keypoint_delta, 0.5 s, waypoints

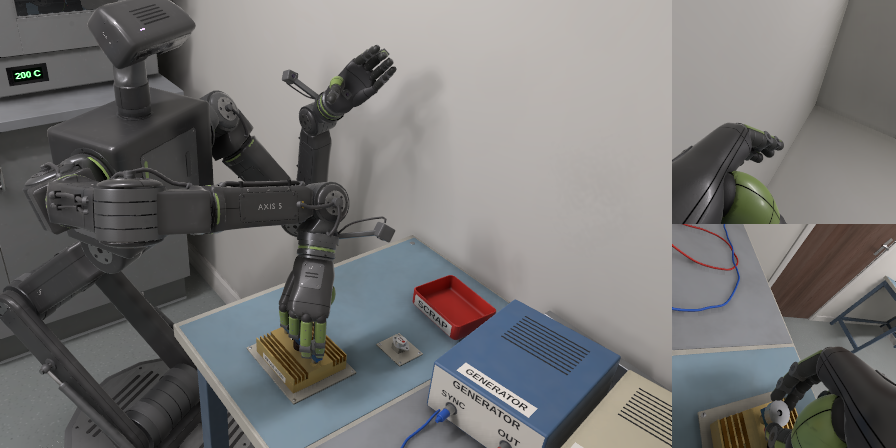R 4 684 753, 0 100 0, -16 0 -99, 19, tips 15 30 124, 24 63 125, 6 63 125, -10 40 64, -21 39 57. L 53 364 1109, 3 -33 -94, -67 69 -26, 96, tips 15 12 123, 21 -106 124, 4 -106 125, -13 -107 122, -28 -104 102. Base. Camera 756, 3 52 85, 100 -5 0

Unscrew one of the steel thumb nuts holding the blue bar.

R500499500488501486512501516t502516495i498490497m500492497r500500496l500501496 L500500500t500500500i500500500m500500500r500500500 B500500500
